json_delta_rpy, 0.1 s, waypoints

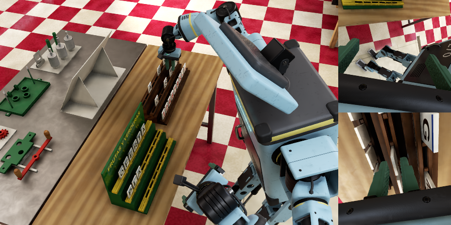R 273 -684 112, 0 -1 -100, 89 -45 0, 20. L 320 211 413, 3 -70 -71, -74 -49 46, 110. Base. Camera 448 701 1253, -7 -68 -73, -99 16 -4

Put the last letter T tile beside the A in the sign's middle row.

{"right": {"position": {"x": 0.0, "y": 0.0, "z": -8.0}, "rotation": {"roll": 0.5, "pitch": -0.2, "yaw": -0.5}}, "left": {"position": {"x": -0.3, "y": 0.1, "z": 0.3}, "rotation": {"roll": 0.0, "pitch": 0.2, "yaw": 0.4}}, "base": {"forward": 0.1, "left": -0.3, "turn_left": 0.0}}
